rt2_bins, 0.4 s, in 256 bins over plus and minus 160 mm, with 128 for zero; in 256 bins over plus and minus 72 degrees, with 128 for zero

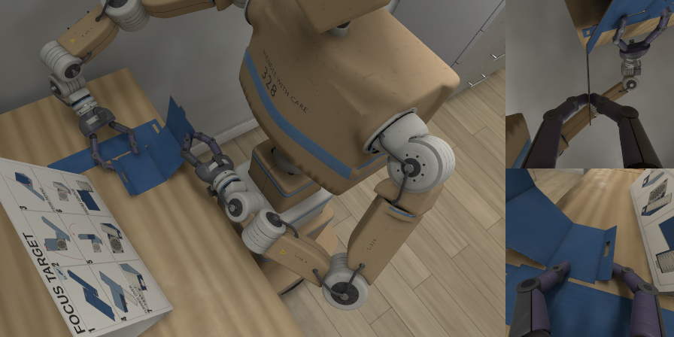R 430 -222 836, -15 80 -58, 98 21 4, 59, tips 0 -38 146, 0 38 146. L 278 -118 959, 2 -99 -11, 98 0 21, 0, tips 0 6 145, 0 -7 146. Base. Camera 519 359 1764, -35 -35 -87, -82 56 11

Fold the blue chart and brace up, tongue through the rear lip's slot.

0 128 128 128 128 128 128 135 128 128 128 128 128 128 187 127 139 112 190 126 255 128 128 128 128 127 128 128 128 128
